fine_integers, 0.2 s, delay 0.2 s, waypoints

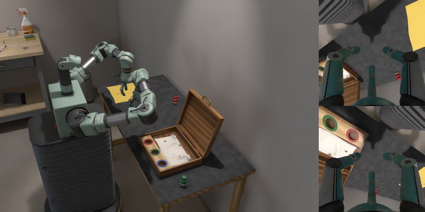R 418 -120 210, 0 0 -100, 0 100 0, 60, tips 0 -38 147, 33 19 146, -33 19 146. L 418 120 210, 0 0 -100, 0 100 0, 61, tips 0 38 147, 33 -19 147, -33 -19 147. Base. Camera -80 -1453 1217, 35 75 -56, 91 -41 3
41763,-11983,21014,-16,-31379,-52,6017,0,-3800,14684,3282,1938,14638,-3317,1884,14630,41762,12004,21004,31,-31381,30,6090,0,3834,14659,3345,-1947,14656,-3339,-1877,14690,0,0,0

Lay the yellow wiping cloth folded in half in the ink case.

41708,-11927,21066,-14,-31383,-35,6117,0,-3780,14682,3325,2037,14629,-3320,1898,14675,41843,12187,21004,32,-31384,47,6047,0,3814,14657,3397,-1967,14653,-3366,-1923,14674,572,12755,-81
